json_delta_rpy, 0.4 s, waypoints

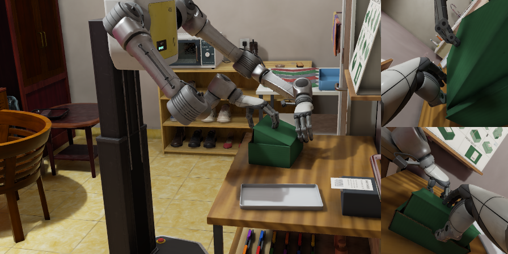R 512 44 117, 31 7 -95, 95 -1 31, 72, tips 12 8 134, 25 95 135, 6 96 135, -12 94 131. L 658 73 69, 26 -31 -91, -7 94 -34, 25, tips 15 -29 135, 25 -71 135, 6 -71 136, -11 -72 132. Base. Camera 1005 -1644 673, -41 86 -30, 91 42 -5

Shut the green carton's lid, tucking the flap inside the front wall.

{"right": {"position": {"x": -4.2, "y": -0.4, "z": -2.0}, "rotation": {"roll": 0.1, "pitch": 13.4, "yaw": 0.0}, "grip": 0.66, "thumb": {"thumb_x": 0.0, "thumb_y": 0.9, "thumb_z": 0.2}, "index": {"index_x": -0.1, "index_y": -0.6, "index_z": 0.0}, "middle": {"middle_x": 1.0, "middle_y": -2.9, "middle_z": 0.0}, "ring": {"ring_x": 0.0, "ring_y": 0.2, "ring_z": 0.0}}, "left": {"position": {"x": 0.1, "y": 0.0, "z": 0.4}, "rotation": {"roll": 0.0, "pitch": -0.1, "yaw": 0.0}, "thumb": {"thumb_x": 0.0, "thumb_y": -1.0, "thumb_z": 0.0}, "index": {"index_x": -0.2, "index_y": 0.1, "index_z": 0.0}, "middle": {"middle_x": 0.0, "middle_y": 0.6, "middle_z": -0.1}, "ring": {"ring_x": 0.0, "ring_y": -0.1, "ring_z": 0.0}}, "base": {"forward": 0.0, "left": -0.1, "turn_left": 0.0}}
